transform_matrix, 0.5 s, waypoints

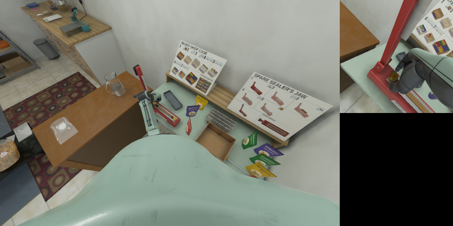R 697 56 836, 0 0 -100, 84 -55 0, 26, tips 20 25 149, 19 88 150, 8 52 89, -13 48 80. Camera 98 -7 1644, 51 -6 -86, -12 -99 0
matrix: 0.548 0.836 0.003 0.697 0.836 -0.548 0.001 0.056 0.003 0.002 -1.000 0.836; gripper: 0.026; thumb: 0.020 0.025 0.149; index: 0.019 0.088 0.150; middle: 0.008 0.052 0.089; ring: -0.013 0.048 0.080

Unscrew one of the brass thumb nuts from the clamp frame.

matrix: 0.547 0.837 0.002 0.688 0.837 -0.547 -0.002 0.064 -0.001 0.002 -1.000 0.837; index: 0.019 0.087 0.150
